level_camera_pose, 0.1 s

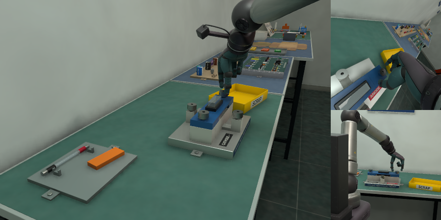R 176 233 788, 0 100 0, -2 0 100, 34, tips 15 13 124, 15 80 125, 6 44 75, -10 40 67, -22 39 60. Camera 346, 0 36 93, 100 0 0
R544558447500600500498500600034t500500500i500500500m500500500r500500500l500500500

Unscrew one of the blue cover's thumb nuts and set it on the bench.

R544562447500600500498500600027t500505500i500495500m500499500
